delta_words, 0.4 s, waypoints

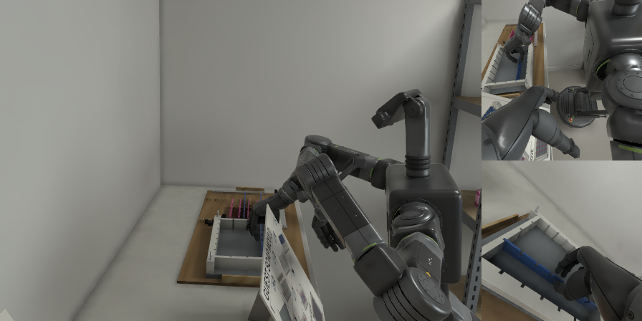R 86 595 1375, -9 100 2, -100 -9 -3, 13, tips 15 33 124, 24 61 126, 6 61 125, -10 40 63, -22 40 57. L 272 458 1024, 55 81 -18, 13 -30 -95, 96, tips 15 12 123, 21 -106 124, 4 -106 125, -13 -107 122, -28 -104 102. Base. Camera 659, 1 25 97, 100 -4 0

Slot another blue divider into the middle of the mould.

R left 7 up 35 away 66 close 1t500501499i501499500m500500500r500500502l501500502 L right 0 tipaway 0 B500500500
